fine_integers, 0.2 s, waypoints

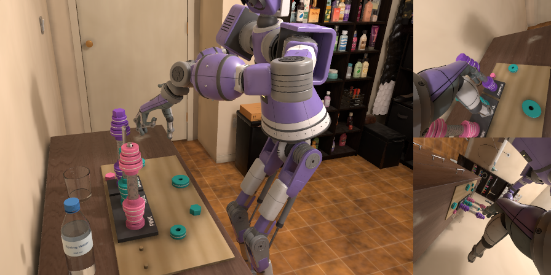R 328 -352 204, 94 30 -15, -30 95 0, 96, tips 15 -12 123, 21 106 124, 4 106 125, -13 107 122. L 479 151 230, 0 0 -100, -78 63 0, 72, tips 15 -3 124, 24 -90 125, 6 -91 125, -10 -40 66. Base. Camera 666 1133 677, -30 -85 -42, -95 32 3
32841,-35241,20411,-2602,17026,2266,9600,1495,-1207,12305,2112,10567,12423,395,10634,12532,-1255,10671,12162,47944,15128,23013,-13491,28325,7,7200,1529,-338,12426,2387,-9019,12548,586,-9056,12541,-983,-4034,6566,0,0,0

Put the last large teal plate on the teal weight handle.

32853,-35235,20410,-2600,17030,2264,9600,1492,-1200,12307,2112,10562,12425,393,10631,12533,-1256,10666,12164,44350,13572,19187,-13664,28339,35,7222,1537,-356,12421,2382,-8988,12544,582,-9009,12542,-987,-4068,6523,5,1,0
